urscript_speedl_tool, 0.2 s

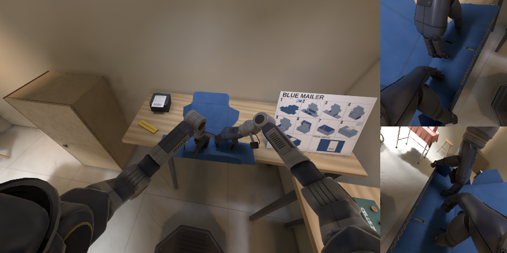R 182 630 417, -3 100 1, -97 -3 25, 59, tips 15 10 125, 24 84 126, 6 84 126, -10 40 64, -22 40 58. L 48 629 389, -22 93 -30, -56 -37 -74, 88, tips 14 5 125, 24 -99 125, 7 -98 125, -10 -40 66, -22 -39 60. Base. Camera 666, 0 75 66, 100 0 0

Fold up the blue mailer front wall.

speedl(in_tool([0.037, -0.093, -0.048, -0.45, 0.01, 0.09]), a=5) # right
rq_move(102) # right
set_thumb([0.000, 0.007, 0.000]) # right
set_index([0.000, -0.005, 0.000]) # right
set_middle([-0.001, -0.006, 0.000]) # right
set_ring([0.000, 0.000, 0.005]) # right
set_little([0.000, 0.000, 0.005]) # right
speedl(in_tool([0.000, 0.000, 0.000, 0.00, 0.00, 0.00]), a=5) # left
rq_move(70) # left
set_thumb([0.006, -0.003, -0.001]) # left
set_index([0.000, 0.000, 0.000]) # left
set_middle([-0.002, -0.005, 0.001]) # left
set_ring([0.000, 0.000, 0.000]) # left
set_little([0.000, 0.000, 0.000]) # left
set_base([0.000, 0.000, 0.00])
